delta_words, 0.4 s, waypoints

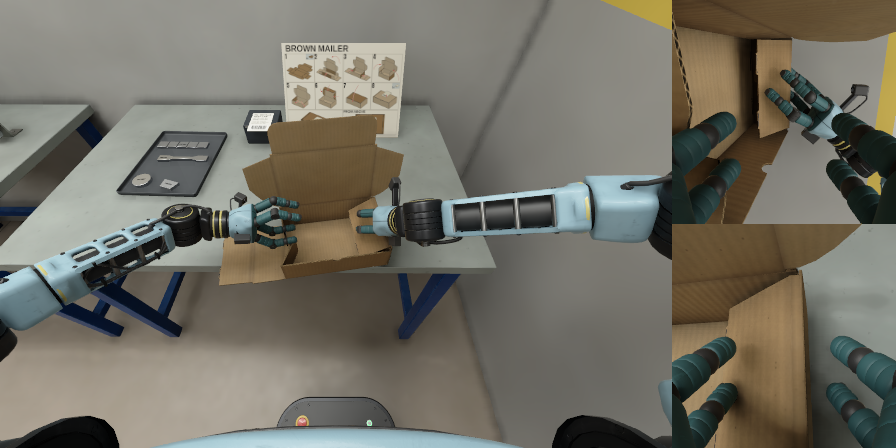R 100 519 413, -23 77 60, 97 16 16, 62, tips 18 -39 131, 19 39 131, -19 39 131, -19 -42 131. L -101 469 369, 95 22 20, 22 -97 5, 62, tips 19 39 131, 19 -39 131, -19 -39 131, -19 39 131. Base. Head 0 52. Camera 1434, 0 79 62, 100 0 0

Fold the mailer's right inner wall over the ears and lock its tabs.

R right 4 down 12 away 4 tipaway 1 cw 1 tipright 4 open 1t500500500i500500500m500500500r500503500 L left 4 down 8 away 2 tipaway 0 open 15i500485498m500479497r500501500 B500500500
